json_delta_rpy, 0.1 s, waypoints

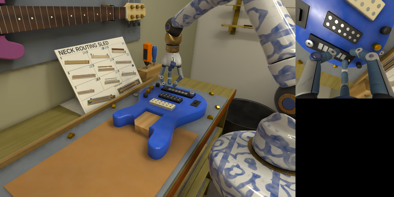R 520 -213 107, -1 1 -100, 100 2 -1, 30, tips 0 -23 147, 20 12 146, -20 11 147. Base. Camera 139 558 459, 49 -75 -45, -83 -56 3

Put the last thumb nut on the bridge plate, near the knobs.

{"arm": {"position": {"x": 29.6, "y": 10.5, "z": -0.4}, "rotation": {"roll": -0.5, "pitch": -0.3, "yaw": -35.7}, "thumb": {"thumb_x": 0.0, "thumb_y": -0.1, "thumb_z": 0.0}, "index": {"index_x": 0.3, "index_y": -0.5, "index_z": 0.0}, "middle": {"middle_x": -0.3, "middle_y": 0.1, "middle_z": 0.1}}, "base": {"forward": 0.1, "left": 0.9, "turn_left": 0.0}}
